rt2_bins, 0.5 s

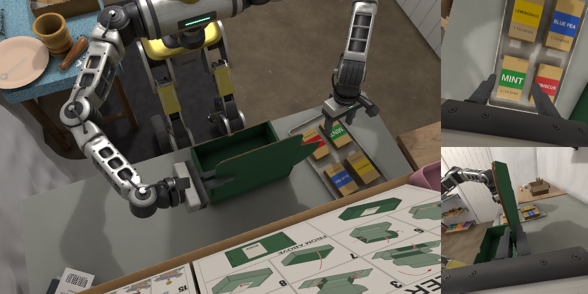R 573 -96 993, -1 98 -21, 100 1 0, 8. L 507 294 862, 22 2 -98, 12 -99 0, 68. Base. Camera 859 -235 1821, -39 17 -90, 37 93 1

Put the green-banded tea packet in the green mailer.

0 128 128 128 128 128 128 245 128 130 114 128 128 130 97 128 128 128
